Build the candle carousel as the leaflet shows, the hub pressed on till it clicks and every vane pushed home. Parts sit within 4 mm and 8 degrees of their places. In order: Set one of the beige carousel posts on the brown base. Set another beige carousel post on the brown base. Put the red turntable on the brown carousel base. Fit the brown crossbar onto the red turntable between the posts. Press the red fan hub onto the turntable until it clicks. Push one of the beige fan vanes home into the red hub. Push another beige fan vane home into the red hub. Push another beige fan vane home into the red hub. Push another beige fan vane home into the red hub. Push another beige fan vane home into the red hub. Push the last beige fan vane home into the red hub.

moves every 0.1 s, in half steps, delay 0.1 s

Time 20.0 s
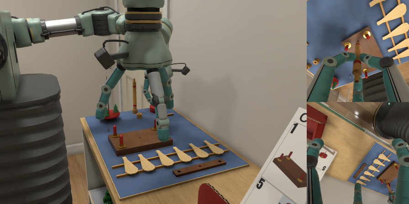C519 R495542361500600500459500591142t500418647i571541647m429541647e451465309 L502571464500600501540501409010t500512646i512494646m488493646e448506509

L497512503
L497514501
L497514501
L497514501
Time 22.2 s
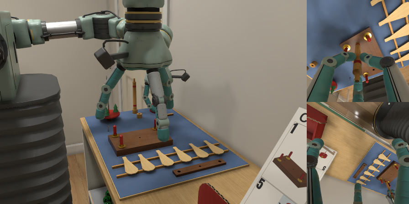C519 R495542361500600500459500591142t500418647i571541647m429541647e451465309 L502576464500600501541501409014t500514646i513493646m487493646e449509509

Lt500503500i503498500m497498500
Lt500509500i507496500m493496500
hold
hold
hold
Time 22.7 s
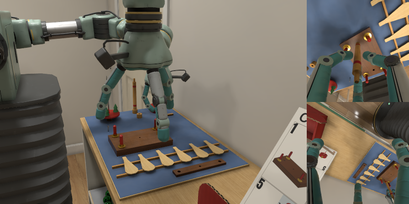C519 R495542361500600500459500591142t500418647i571541647m429541647e451465309 L502577464500600501541501409027t500522646i519490646m481489646e449509509

Li501499500
L497488501
L496476500
L495450502
L493420506
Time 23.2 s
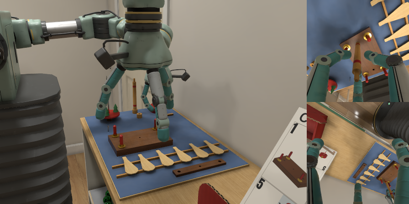C519 R495542361500600500459500591142t500418647i571541647m429541647e450465309 L502575464500600501541501409031t500524646i521488646m479488646e449507509

L488400521
L479392541
L469406569
L456430597
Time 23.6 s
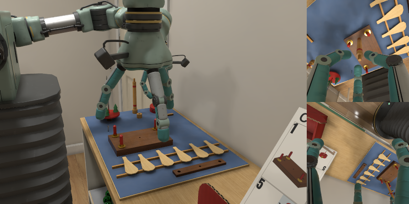C519 R495542361500600500459500591142t500418647i571541647m429541647e451465309 L501561467500600501540501409032t500524646i521488646m479488646e445497513

L448458619
L442480634
L440492642
L439496644497500501500
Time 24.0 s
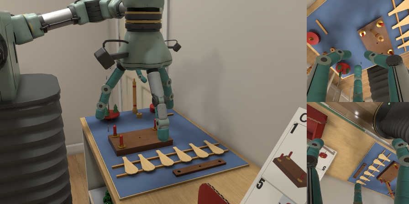C519 R495542361500600500459500591142t500418647i571541647m429541647e451465309 L495554482501600501541501409032t500524646i521488646m479488646e437494524

L438498643
L437498645e411512585
L438500643e413510575
L438502641
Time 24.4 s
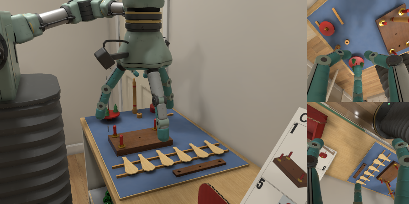C519 R495542361500600500459500591142t500418647i571541647m429541647e450466309 L485554508500600500540500409032t500524646i521488646m479488646e420494542

L446512625
L455528605
L470552572
L481576542
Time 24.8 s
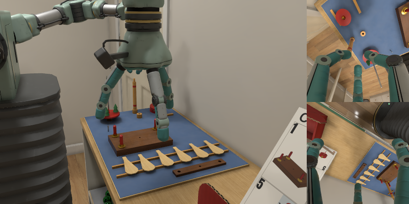C519 R495542361500600500459500591142t500418647i571541647m429541647e451466309 L477556527500600500540500409032t500524646i521488646m479488646e409496550

L490590517
L495594506
L497584501
L497566501
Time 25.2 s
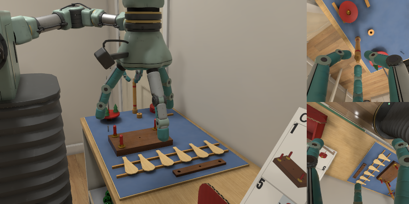C519 R495542361500600500459500591142t500418647i571541647m429541647e451466309 L476570530500600500540500409032t500524646i521488646m479488646e409505552

L496542498
L496522498
hold
hold
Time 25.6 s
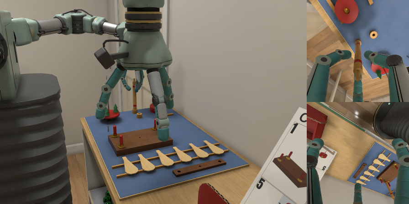C519 R495542361500600500459500591142t500418647i571541647m429541647e451466309 L475577530500600500540500409032t500524646i521488646m479488646e409508552

hold
L497498501
Lt500496500i496502500m504502500
hold
Lt500496500i496502500m504502500
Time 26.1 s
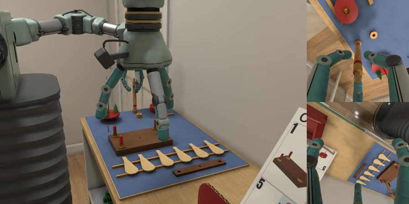C519 R495542361500600500459500591142t500418647i571541647m429541647e451466309 L475578530500600500540500409026t500521646i518489646m482490646e409508552

Lt500496500i496502500m504502500
Lt500496500i496502500m504502500
Lt500496500i496502500m504502500
Lt500496500i496503500m504502500
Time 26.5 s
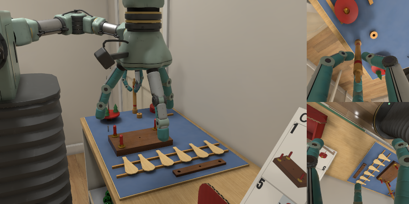C519 R495542361500600500459500591142t500418647i571541647m429541647e451466309 L475578530500600500540500409016t500516646i514492647m486492646e409508552

Lt500496500i496503500m504502500
Lt500501500i499501500m501501500
Lt500493496i490506494m510506494
Lt500486492i482510488m518511488
Lt500481489i477513483m523513483
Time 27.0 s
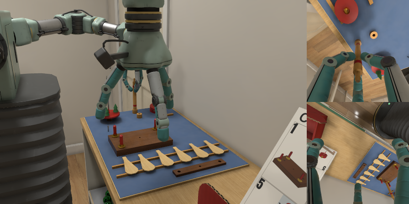C519 R495542361500600500459500591142t500418647i571541647m429541647e451466309 L475578530500600500541500409011t500514646i512493646m488494646e409508552

L498490499t500482490i478512484m522512484
L498480499i479512485m522512485
L498460499m521512485
L497440497
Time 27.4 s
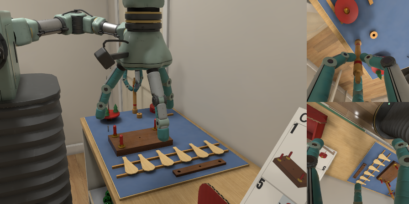C519 R495542361500600500459500591142t500418647i571541647m429541647e451466309 L475576530500600500541500409010t500513645i511493646m489494645e409507552

L497430483
L495430463
L492446431
L491464399
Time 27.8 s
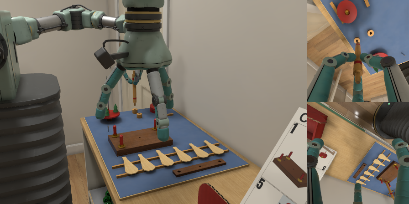C519 R495542361500600500459500591142t500418647i571541647m429541647e451466309 L475568528500600500541500409010t500513645i511493646m489494645e409502552

L489482374
L488492361
L487498354
L488500352
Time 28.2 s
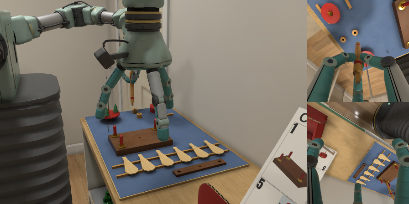C519 R495542361500600500459500591142t500418647i571541647m429541647e451465309 L474564509500600501540500409010t500513645i511493646m489494645e416500546

L487500349
L487500349
L486498351
L486500351
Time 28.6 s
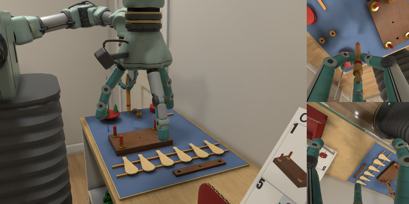C519 R495542361500600500459500591142t500418647i571541647m429541647e451465309 L473564485500600501541501409010t500513645i511493646m489494645e428500537

L487500354
L486502356
L488508372e568524412
L489518394e554526424
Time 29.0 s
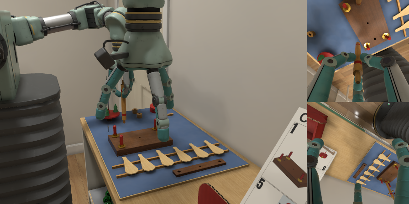C519 R495542361500600500459500591142t500418647i571541647m429541647e451465309 L471564465500600501541501409010t500513645i511493646m489494645e437501526

L492526426e539530443
L495528458e523530469
L496522480e512520483
Le505512494
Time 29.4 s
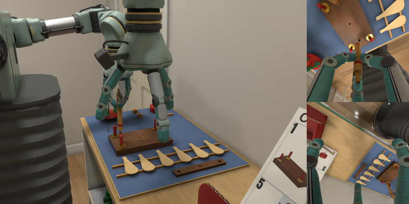C519 R495542361500600500459500591142t500418647i571541647m429541647e450465309 L470568450500600501541501409010t500513645i511493646m489494645e445505516

hold
hold
Li479513485
hold
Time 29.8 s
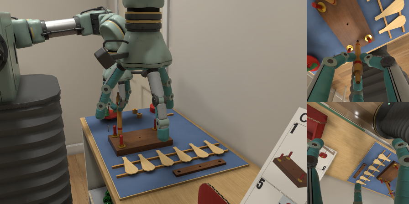C519 R495542361500600500459500591142t500418647i571541647m429541647e450466309 L470570450500600500541500409010t500513645i511494646m489494645e445506515

hold
L497500501
L497504503
L497508503
L497510503
L497512503
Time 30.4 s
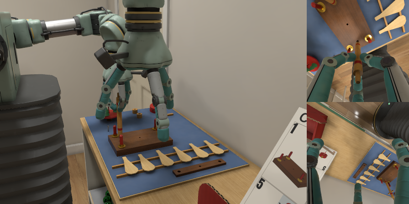C519 R495542361500600500459500591142t500418647i571541647m429541647e450466309 L470571450500600500541500409010t500513645i511494646m489494645e445507516

L497512501
L497514501
L497514501
L497514501
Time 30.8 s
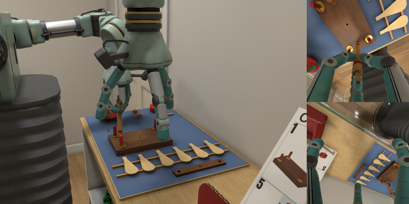C519 R495542361500600500459500591142t500418647i571541647m429541647e450466309 L470573450500600500541500409010t500513645i511494646m489494645e445508516

L497514501
L497514501
L497512501
L497512501
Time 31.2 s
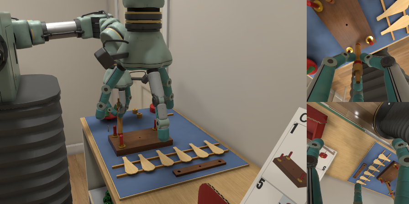C519 R495542361500600500459500591142t500418647i571541647m429541647e450466309 L470575450500600500541500409010t500513645i511494646m489494645e445510516

L497510501
L497508501
hold
hold
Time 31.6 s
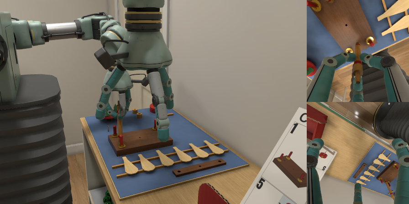C519 R495542361500600500459500591142t500418647i571541647m429541647e450466309 L470577450500600500541500409010t500513645i511494645m489494645e446511516

L497498501
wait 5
Li480514486m520513486
L497498501
Lt500484491i482512487m519512487
Lt500493496i491506495m509505495
Lt500501500i500499500m500499500
Lt500502500i501499500m499499500
Lt500502500i502499500m498499500
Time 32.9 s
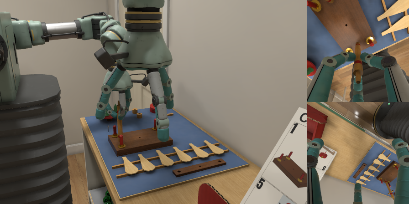C519 R495542361500600500459500591142t500418647i571541647m429541647e450466309 L470577450500600500541500409014t500516646i513492646m487493646e446511516

Lt500503500i503499500m497499500
hold
Li503498500m497498500
Lt500502500
L497490501t500502501m498498501
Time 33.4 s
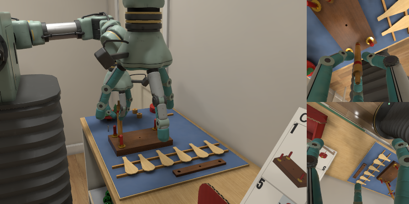C519 R495542361500600500459500591142t500418647i571541647m429541647e450466309 L470577450500600500541500409021t500518646i516491646m484491646e446511516

L496478500i501499501
L497452503
L495424506
L491400520
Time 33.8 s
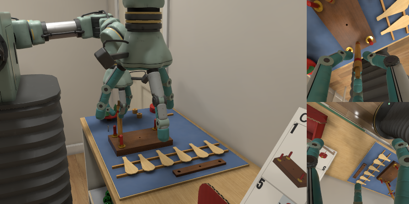C519 R495542361500600500459500591142t500418647i571541647m429541647e450466309 L470573450500600500540500409024t500520647i517490647m483490647e445509516

L484388536
L476386557
L467392577
L463410595
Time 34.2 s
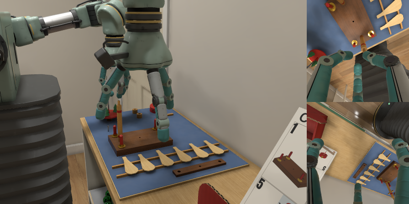C519 R495542361500600500459500591142t500418647i571541647m429541647e450466309 L467555457500600500541500409024t500520647i517490647m483490647e439495522

L457430610
L454454622500500500500
L450474631
L447488636
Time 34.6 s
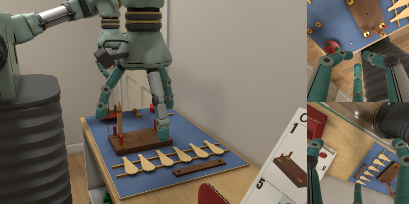C519 R495542361500600500459500591142t500418647i571541647m429541647e450466309 L461546475501600500540500409024t500520647i517490647m483490647e425489536

L446496638
L447500636
L450504631
L459520611
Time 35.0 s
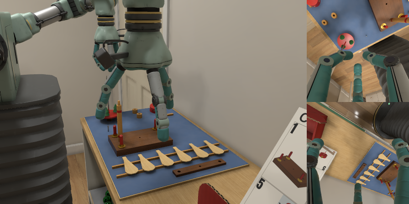C519 R495542361500600500459500591142t500418647i571541647m429541647e450466309 L454546497500600500541500409024t500520647i517490647m483490647e407490549

L468538586
L479560556
L487580529
L492588512
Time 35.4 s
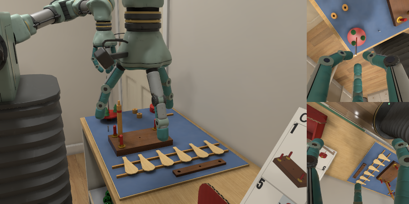C519 R495542361500600500459500591142t500418647i571541647m429541647e450466309 L450552507501600500541500409024t500520647i517490647m483490647e398494554

L497590503
L497578501
L496560498
L498536499
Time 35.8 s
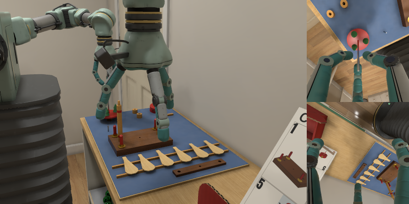C519 R495542361500600500459500591142t500418647i571541647m429541647e450466309 L450567508500600500541500409024t500520647i517490647m483490647e399503556

L496518498
hold
hold
hold
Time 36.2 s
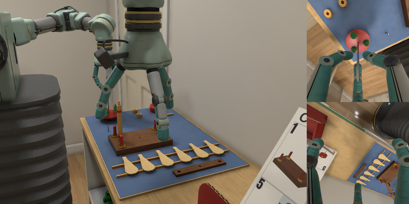C519 R495542361500600500459500591142t500418647i571541647m429541647e450466309 L450569508500600500540500409024t500520647i517490647m483490647e399505557

L497498501t500498500i498501500m502501500
Lt500495500i495503500m505503500
Lt500495500
Lt500495500i495503500m505503500
Lt500495500i495503500m505503500
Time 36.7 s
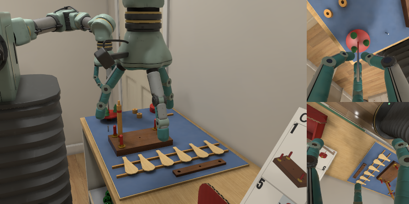C519 R495542361500600500459500591142t500418647i571541647m429541647e450466309 L450569508500600500540500409013t500515647i513493647m487493647e399505557

Lt500495500i495503500m505503500
Lt500495500i495503500m505503500
Lt500495500i494503499m505503499
Li497502499m503502499
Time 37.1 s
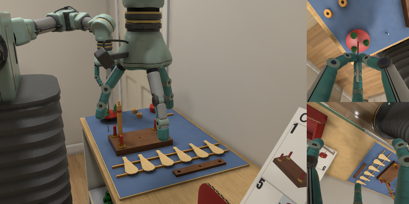C519 R495542361500600500459500591142t500418647i571541647m429541647e450466309 L450569508500600500541500409003t500510647i508495648m492495647e399505557

Lt500497498i495503497m505503497
Lt500494496i491506494m509506494
Lt500492495i488507492m512507492
Li489506493m511506493
L498490499
L498480499
L498460499
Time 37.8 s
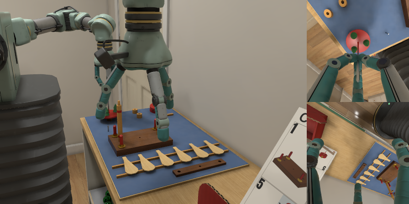C519 R495542361500600500459500591142t500418647i571541647m429541647e450466309 L450569508500600500541500409000t500508646i507496647m493496647e399504557

L498442499
L507430490
L515430476
L532444453
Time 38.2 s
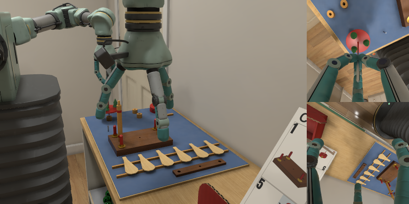C519 R495542361500600500459500591142t500418647i571541647m429541647e450466309 L450561508501600500541500409000t500508646i507496647m493496647e399499555

L547462429
L564478408
L575490393
L578496386
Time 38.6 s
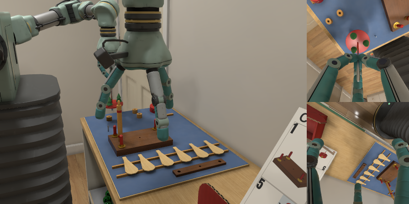C519 R495542361500600500459500591142t500418647i571541647m429541647e450466309 L458555497500600500541500409000t500508646i507496647m493496647e413496547

L579498384
L579498384
L579500384
L578502386
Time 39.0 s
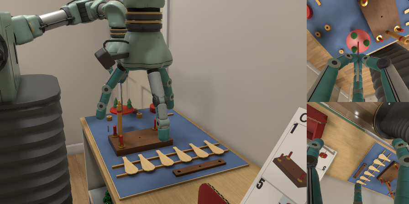C519 R495542361500600500459500591142t500418647i571541647m429541647e450466309 L471555479500600500541500409000t500508646i507496647m493496647e430495533

L576504390
L565510404e571518407
L552520423
L534526449
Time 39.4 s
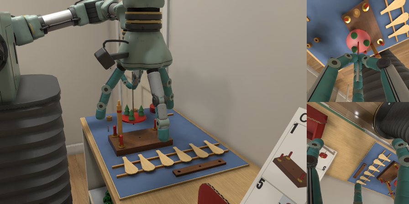C519 R495542361500600500459500591142t500418647i571541647m429541647e450466309 L482556462500600500541501409000t500508646i507496647m493496647e442497518

L517528472
L507520490
hold
hold
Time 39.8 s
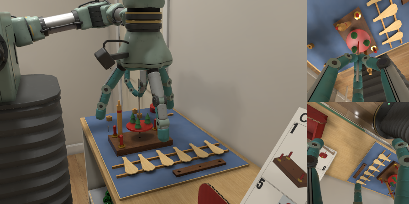C519 R495542361500600500459500591142t500418647i571541647m429541647e450466309 L486561457500600500541500409000t500508646i507496647m493496647e445500514

hold
L496498500
hold
hold
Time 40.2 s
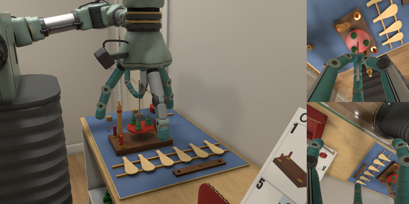C519 R495542361500600500459500591142t500418647i571541647m429541647e450466309 L486561457500600500541500409000t500508646i507496647m493496647e445500514

L497500503
L497502503
L497506503
L496508500
